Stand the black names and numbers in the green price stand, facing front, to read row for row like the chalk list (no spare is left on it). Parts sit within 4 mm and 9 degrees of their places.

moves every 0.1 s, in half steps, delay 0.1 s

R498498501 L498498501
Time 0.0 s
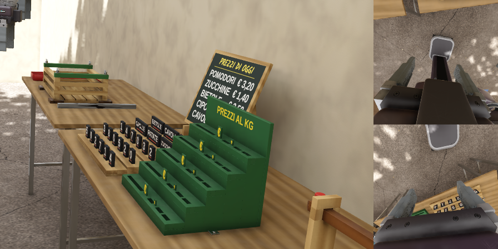C513 R363548662500600500489500599094e318438649 L354527734499600500511500401094e295434737

B501499502
B502496509
R499500498 L499500498 B505491518
B508486528
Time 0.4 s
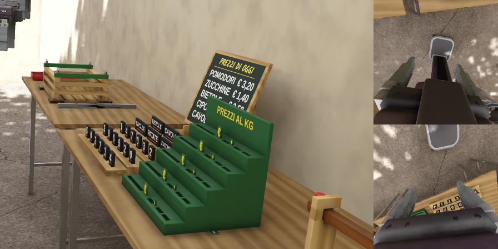C513 R363548663500600499487501599094e319438649 L353527735499600499513500401094e295434737

B511483536
B513479545
B515475552
B517472559
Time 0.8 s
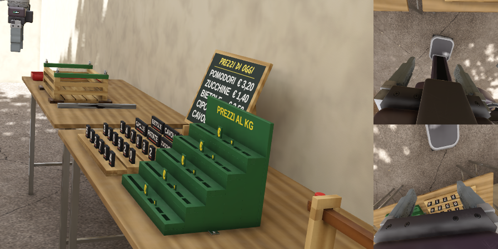C513 R372548665500600499476500597094e328438647 L353527736500600500525500403094e295434732

B519470564
B521467570
B522466574
B524464578
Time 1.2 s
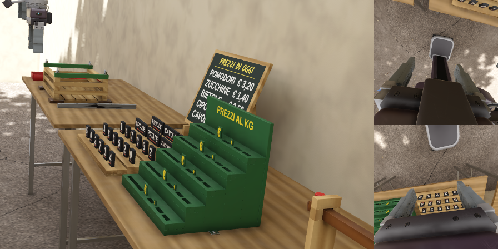C513 R385548672500600499457500590094e346438645 L353527737500600499544500410094e296434722

B525463581
B524463581
B525462582
B524463579
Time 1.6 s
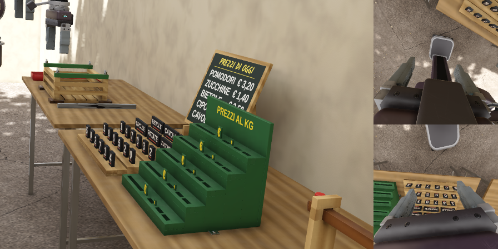C513 R400549684500600499436500577094e367438648 L352527739500600499564500423094e301434711

B524464578
B523465575
B521467571
B519470566
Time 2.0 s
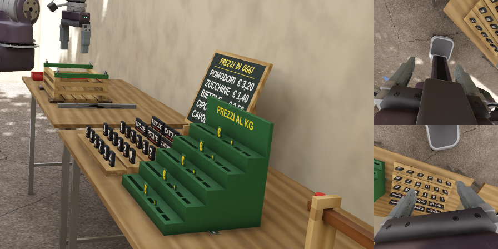C513 R410549698500600499420500560094e387438656 L351527741500600499580500440094e308434701

B518472561
B516475553
B513478546
B511482537
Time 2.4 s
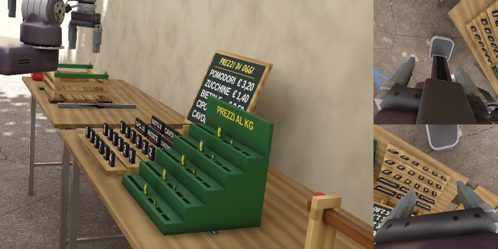C513 R416549711500600499411500545094e401438666 L350527743500600499590500456094e315434695

B508486529
B506490520
B503495512
hold
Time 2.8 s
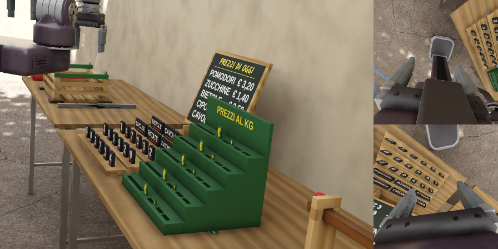C513 R418549717500600499407500538094e407438671 L350527743500600499593500463094e319434693

hold
hold
hold
L502498499
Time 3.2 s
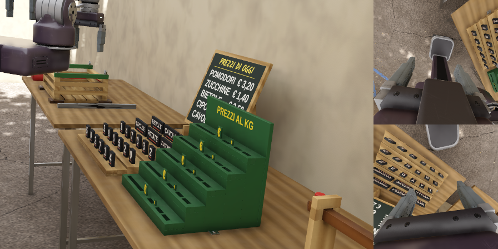C513 R417548717500600499407500537094e407438672 L349527743500600499593500463094e319434693

hold
hold
hold
R513506494500492500460
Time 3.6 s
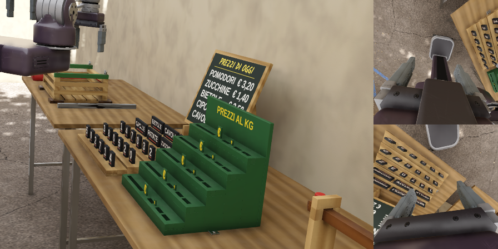C513 R417549717500600499407500537094e407438672 L349527743500600499593500463094e319434693

R530516489500482500460
R553530482500480500460
R574542480502480499467
R585548475501480497500
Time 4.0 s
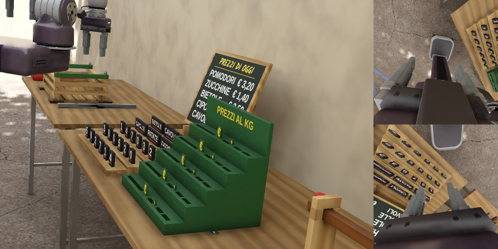C513 R425553714499600499403500526038e410439674 L349527743500600499593500463094e319434693

R589548473499480498500
R589548473499478498500
R589548473501478497500
R587548474500480496500
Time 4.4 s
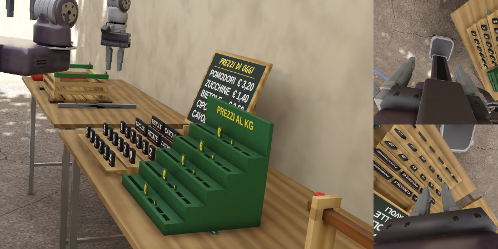C513 R444565709499600500401499510028e423445680 L349527743500600499593500463094e319434693

R589548473500480496500
R589548473501480497500
R587546474501480497500
R587546474498480496500
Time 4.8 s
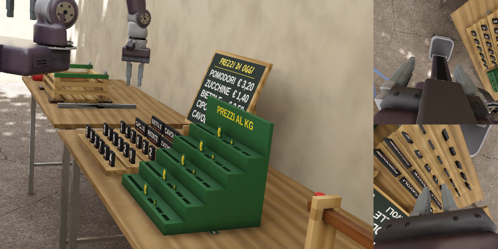C513 R463576703499600500400499495028e439453683 L349527743500600499593500463094e319434693

R589548473498478496500
R589548473501478497500
R587546474501480497500
R587548474498480496500
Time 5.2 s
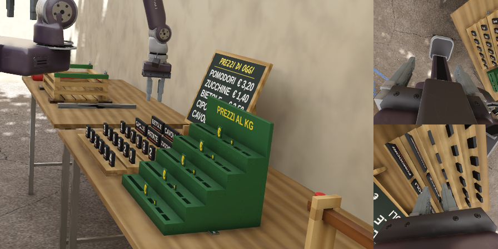C513 R482587697499600500402499479028e454464682 L349527743500600499593500463094e319434693

R587548474498480496500
R585550475501480497500
R583550475501480497500
R575552477
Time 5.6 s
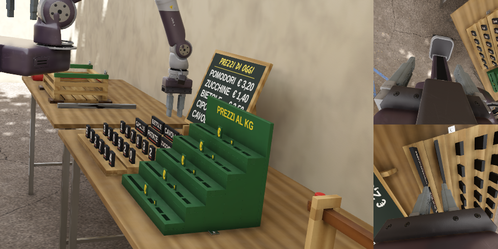C513 R501598691499600500406499465028e466478678 L349527743500600499593500463094e319434693

R563550480
R539540489
R517528494
R504514498
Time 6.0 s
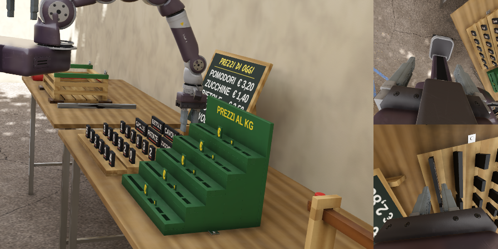C513 R512608688499600500408499462028e474492675 L350527743500600499593500463094e319434693

hold
hold
hold
hold
hold
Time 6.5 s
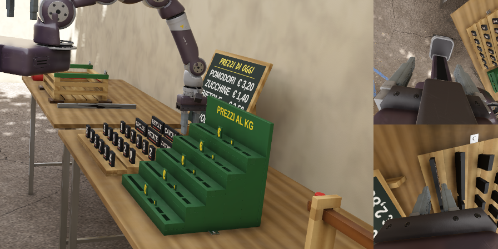C513 R512610688500600500408500462028e475494675 L349527743500600499593500463094e319434693

R497496499
R497494499
hold
hold
hold
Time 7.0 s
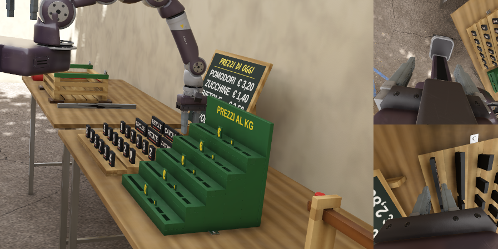C513 R512609688500600500408500462028e475493675 L349527743500600499593500463094e319434693

R494508501500498500500
R490520502
R492536501
R494544501
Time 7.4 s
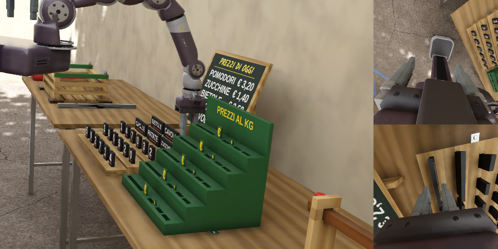C513 R512613688500600500408500461028e475495676 L349527743500600499593500463094e319434693

R496536500
R497522499
R497508499
R497500499
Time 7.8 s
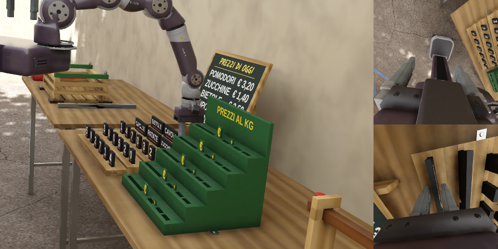C513 R511620688499600500408499461028e476502677 L350527743500600499593500463094e319434693

hold
hold
R499498498500500500472
hold
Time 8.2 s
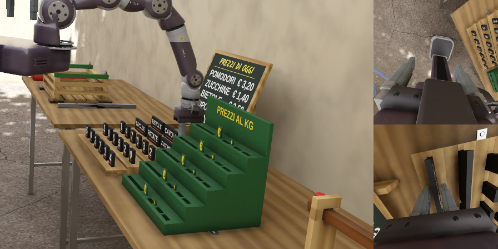C513 R511620688500600500408500461028e476502677 L349527743500600499593500463094e319434693

hold
hold
R497496499
R497492499
R497484499
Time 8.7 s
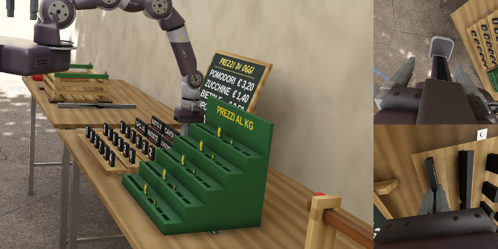C513 R511620688500600500408500461009e476502677 L349527743500600499593500463094e319434693

R497454499
R497424497
R495400494
R496390486
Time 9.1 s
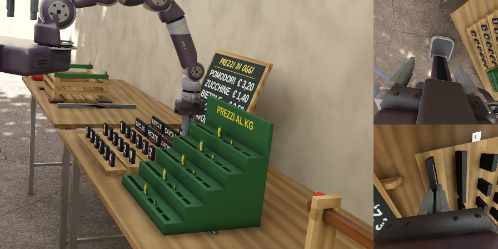C513 R511611688500600500408500461009e475494676 L350527743500600499593500463094e319434693

R497388475
R496394462
R497408440
R499426419
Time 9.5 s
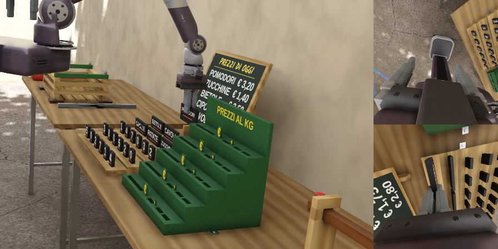C513 R511588683500600500408500461009e468475671 L349527743500600499593500463094e319434693

R501452401
R504472388
R510482386
R515484388
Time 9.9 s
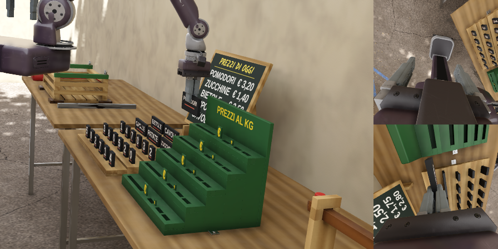C513 R512577663500600501408500461009e465467658 L349527743500600499593500463094e319434693

R527484391
R539488397
R542502413
R536516433
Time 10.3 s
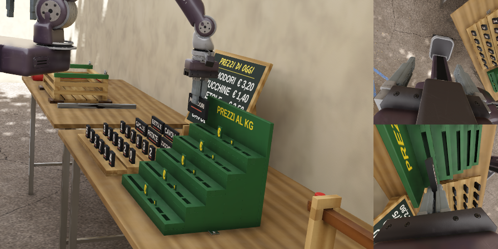C513 R518575640499600501408500461009e467469645 L349527743500600499593500463094e319434693

R521526464
R508528488
R499518498
hold
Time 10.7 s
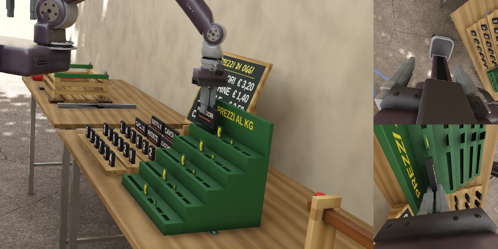C513 R523580631499600500408499461009e471476640 L349527743500600499593500463094e319434693

hold
hold
hold
R501502502
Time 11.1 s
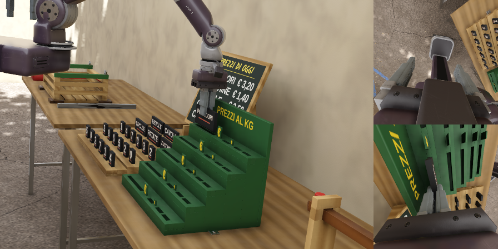C513 R523581631500600500408500461009e471476640 L349527743500600499593500463094e319434693

R501504502
R499506503
R498508501
R498508501
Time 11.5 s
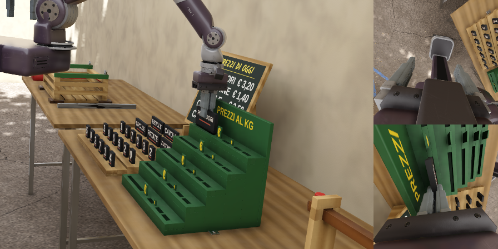C513 R523582631499600500408499461009e472477640 L349527743500600499593500463094e319434693

R498508501
R498508501
R497508499
R497508499
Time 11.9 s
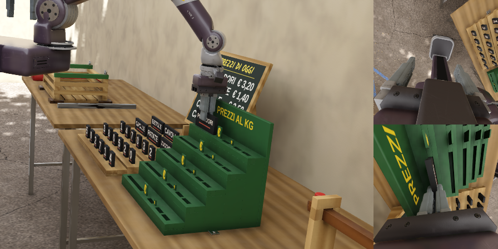C513 R523585632499600500408499461009e472479640 L349527743500600499593500463094e319434693

R497510499
R498506501
hold
hold
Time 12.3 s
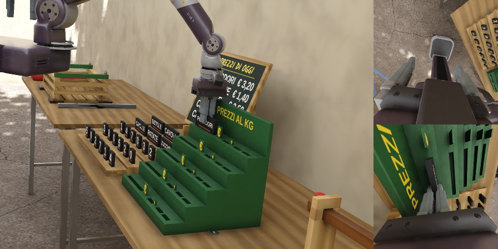C513 R523587631499600500408499461009e473480640 L349527743500600499593500463094e319434693

R497498499499502498519
hold
R498498501500500500500
hold
hold
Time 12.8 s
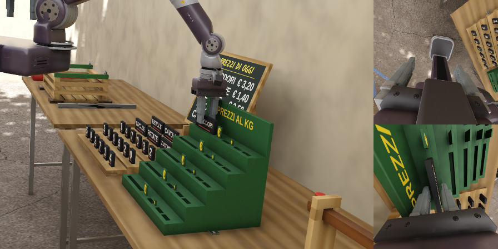C513 R523587631500600500408500462028e473480640 L349527743500600499593500463094e319434693

hold
R497494499
R496474500
R496448502
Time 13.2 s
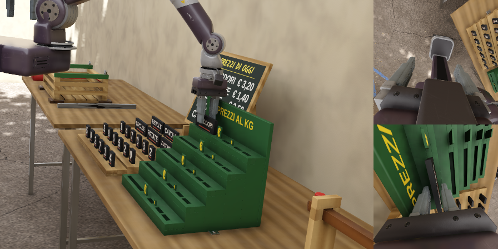C513 R523586631500600500408500462028e473480640 L349527743500600499593500463094e319434693

R488430508
R478424514
R461452531
R443494550
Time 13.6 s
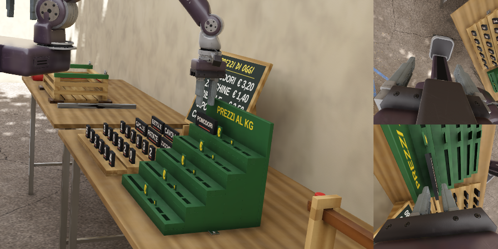C513 R520572634501600500408500462028e468470642 L349527743500600499593500463094e319434693

R437526564
R442542575
R449550580
R454550587
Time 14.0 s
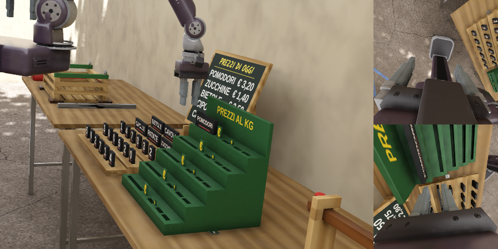C513 R508578648500600499408500462028e464465649 L349527743500600499593500463094e319434693

R459548589
R463550589
R468556585
R474564578
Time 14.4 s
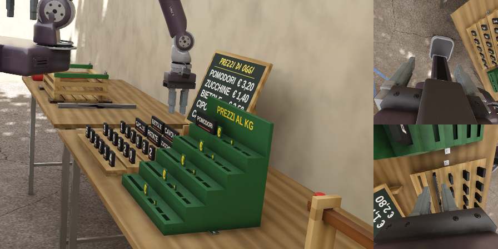C513 R500589668500600499408500462028e465470661 L349527743500600499593500463094e319434693

R480578566e528558551 Le498500501
R484588551
R490594531
R496592515
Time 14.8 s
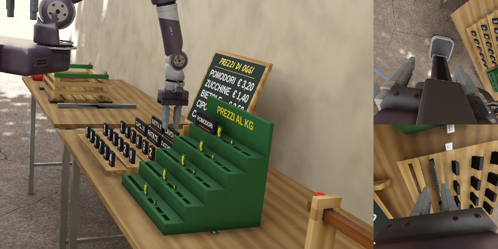C513 R496607681499600499408499461028e470482672 L349527743500600499593500463094e319434693

R498572505
R498546501
R499522498
R499508498
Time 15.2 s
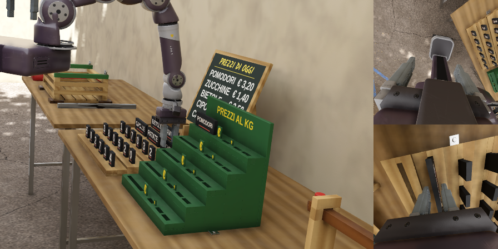C513 R496621682499600499408499462028e474496675 L349527743500600499593500463094e319434693

R497500499
hold
R497498499502500499472
R499498498
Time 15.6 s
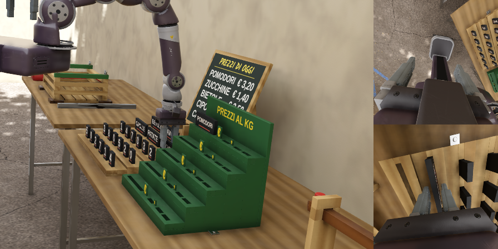C513 R496622682500600500408500461028e474497675 L349527743500600499593500463094e319434693

hold
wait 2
R497496499
R497492499
R497472499
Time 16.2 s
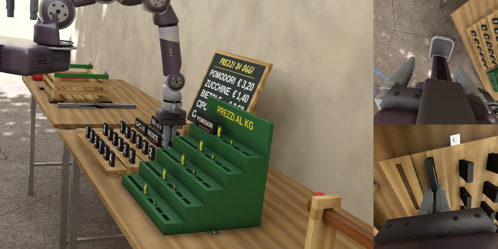C513 R496622682500600500408500461009e474497675 L349527743500600499593500463094e319434693

R497448499
R497420497
R494400492
R493394479
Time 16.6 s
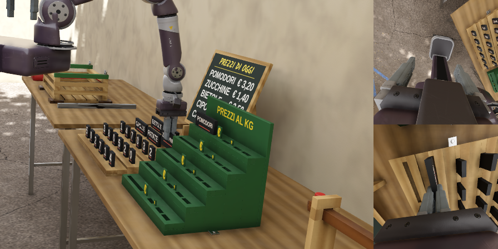C513 R496612682501600501408501462009e472488674 L350527743500600499593500463094e319434693

R492398464
R495424441
R498454418
R506474403
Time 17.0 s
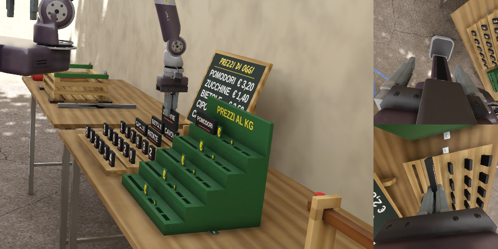C513 R495592674501600501408501461009e465470667 L349527743500600499593500463094e319434693

R518482395
R529484395
R536486396
R543486397497500499500
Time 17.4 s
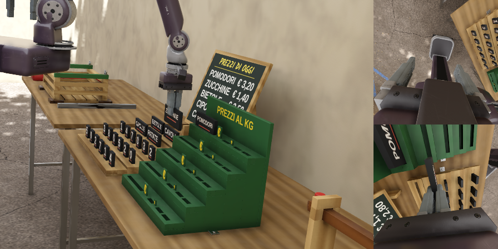C513 R499587653500600501408500462009e465468652 L349527743500600499593500463094e319434693

R547488400
R542498413
R533512428
R521524455
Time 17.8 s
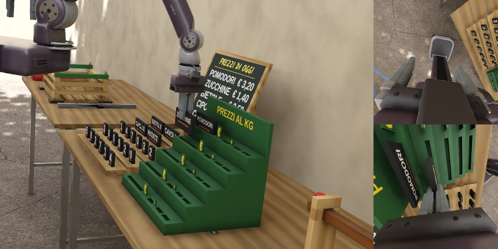C513 R508586632500600501408500461009e467471640 L349527743500600499593500463094e319434693

R509528481
R500520496
hold
hold
